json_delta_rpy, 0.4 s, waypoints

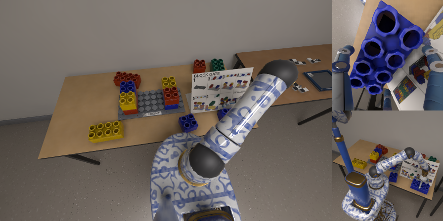R 384 -407 80, 0 0 -100, 100 -3 0, 142, tips 0 -86 144, 76 44 143, -75 43 144. Base. Head -8 60. Camera 6 141 859, 50 -7 -87, -14 -99 0

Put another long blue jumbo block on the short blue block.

{"arm": {"position": {"x": 0.4, "y": 0.5, "z": -25.9}, "rotation": {"roll": -0.2, "pitch": -0.2, "yaw": 0.0}, "thumb": {"thumb_x": 0.0, "thumb_y": 3.5, "thumb_z": 2.3}, "index": {"index_x": -4.4, "index_y": -3.0, "index_z": 4.1}, "middle": {"middle_x": 6.6, "middle_y": -3.3, "middle_z": 2.6}}}
